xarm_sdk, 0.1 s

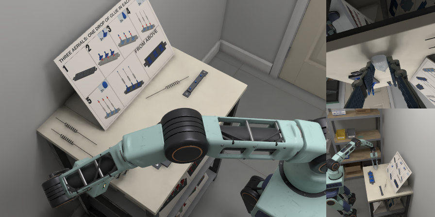R 504 233 29, -1 -71 -70, 100 -1 -1, 31. Base. Camera 111 557 1084, 32 -45 -83, -82 -57 0
arm.set_servo_cartesian([504.1, 232.5, 29.4, -179.1, 45.3, 90.1])
arm.set_gripper_position(193)
base.move(0.0, 0.0, 0.0)

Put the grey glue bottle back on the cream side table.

arm.set_servo_cartesian([504.1, 232.5, 26.4, -179.1, 45.3, 90.1])
arm.set_gripper_position(168)
base.move(0.0, -0.1, 0.0)
